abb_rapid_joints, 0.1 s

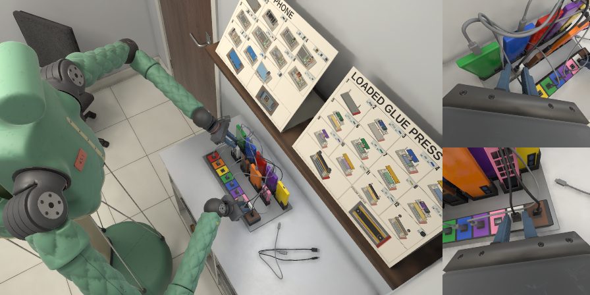R joints 33 35 -72 106 6 -54 54, 701 -20 63, 65 29 -71, 42 -91 1, 25. L joints 22 58 -53 118 21 -47 44, 684 270 146, 66 -24 -72, -35 -94 -1, 23. Torso joints 916. Base. Camera 577 -699 1625, 2 54 -84, 100 -9 -3
T_ROB_R: MoveAbsJ [33.2,34.9,-72.0,106.1,6.3,-53.7,54.2], vmax, fine, tool0;
T_ROB_R: g_MoveTo 24.9;
T_ROB_L: MoveAbsJ [22.2,57.7,-53.2,118.0,20.8,-47.1,44.2], vmax, fine, tool0;
T_ROB_L: g_MoveTo 22.6;
Set_torso [915.8];
Set_base [0.0,0.0,0.0];

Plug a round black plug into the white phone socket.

T_ROB_R: MoveAbsJ [33.2,34.9,-72.0,106.1,6.2,-53.7,54.3], vmax, fine, tool0;
T_ROB_R: g_MoveTo 29.8;
T_ROB_L: MoveAbsJ [22.2,57.7,-53.2,118.0,20.8,-47.2,44.2], vmax, fine, tool0;
T_ROB_L: g_MoveTo 23.5;
Set_base [-0.1,0.0,0.0];
